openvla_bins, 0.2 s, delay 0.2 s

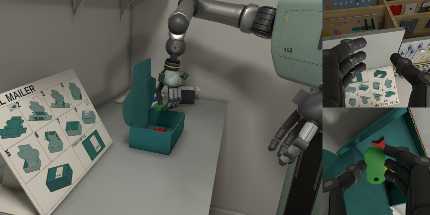R 15 -12 1114, -17 92 36, 69 37 -62, 27, tips 0 -25 145, 23 20 146, 0 21 147, -23 20 146. L 263 98 593, -51 82 27, -34 10 -94, 39, tips 0 33 145, 23 -24 147, 0 -24 147, -23 -24 146. Base. Camera 1325, 7 -94 -33

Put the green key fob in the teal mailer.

116 150 117 129 130 125 25 128 128 128 128 128 128 128 128 128 128 128 128 128 128 128 128 128 128 79 128 128 128 128 128 128 128 128 128 128 128 128 128 128 128
